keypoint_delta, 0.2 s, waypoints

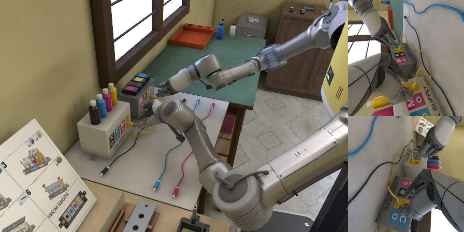R -27 644 1070, -69 58 44, -54 0 -84, 12, tips 15 31 134, 16 71 135, 7 46 79, -11 43 71. L -101 640 858, -80 58 16, -19 0 -98, 13, tips 15 -30 134, 16 -71 136, 7 -47 78, -11 -44 71. Base. Camera 727, 2 58 81, 100 -4 0

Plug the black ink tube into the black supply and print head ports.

R505498483583498557554498576t500501500i499501500m500501501r500500499 L476500456503499459488499451t500500500i500501500m500500502r500500499 B500500500
